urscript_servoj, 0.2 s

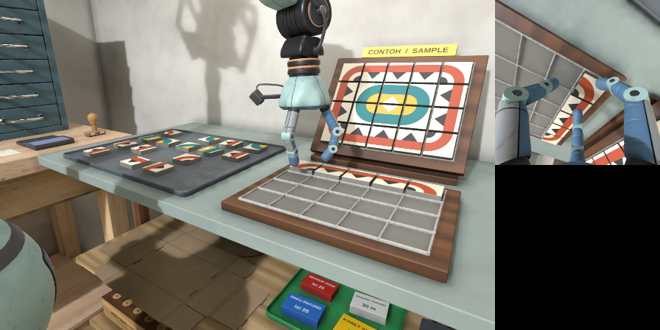R joints 24 35 91 -3 48 -19, 474 -243 56, -5 -8 -100, 100 -5 -4, 64, tips 0 -40 147, 34 20 147, -34 20 147. Torso joints 288. Base. Camera -68 -480 229, 78 54 -31, 56 -83 -1
servoj([0.4213, 0.6041, 1.5965, -0.0549, 0.8415, -0.3313])
rq_move(140)
set_thumb([0.000, -0.040, 0.147])
set_index([0.034, 0.020, 0.147])
set_middle([-0.034, 0.020, 0.147])
set_torso([0.288])
set_base([0.000, 0.000, 0.0000])

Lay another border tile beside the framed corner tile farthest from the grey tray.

servoj([0.3944, 0.5778, 1.6093, -0.0465, 0.8556, -0.3108])
rq_move(138)
set_thumb([0.000, -0.041, 0.147])
set_index([0.035, 0.021, 0.147])
set_middle([-0.035, 0.021, 0.147])
